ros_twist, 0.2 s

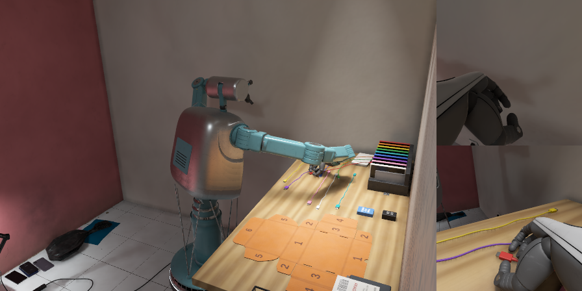R 503 -274 -2, -58 20 -79, 33 94 0, 11, tips 18 29 106, 18 65 108, 6 44 74. L 505 271 283, 58 -21 -79, -34 -94 0, 5, tips 18 -32 106, 18 -62 108, 6 -43 74. Base. Camera -746 -1542 804, 45 83 -34, 87 -49 -5

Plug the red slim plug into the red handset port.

right_twist: {linear: {x: -0.004, y: 0.004, z: -0.015}, angular: {x: 0.00, y: 0.00, z: 0.00}}
right_gripper: {position: 0.010}
right_thumb: {thumb_x: 0.000, thumb_y: 0.000, thumb_z: 0.000}
right_index: {index_x: 0.000, index_y: 0.000, index_z: 0.000}
right_middle: {middle_x: 0.000, middle_y: 0.000, middle_z: 0.000}
left_twist: {linear: {x: 0.000, y: 0.000, z: 0.000}, angular: {x: 0.00, y: 0.00, z: 0.00}}
left_gripper: {position: 0.006}
left_thumb: {thumb_x: 0.000, thumb_y: 0.000, thumb_z: 0.000}
left_index: {index_x: 0.000, index_y: 0.000, index_z: 0.000}
left_middle: {middle_x: 0.000, middle_y: 0.000, middle_z: 0.000}
cmd_vel: {linear: {x: 0.000, y: 0.000}, angular: {z: 0.00}}
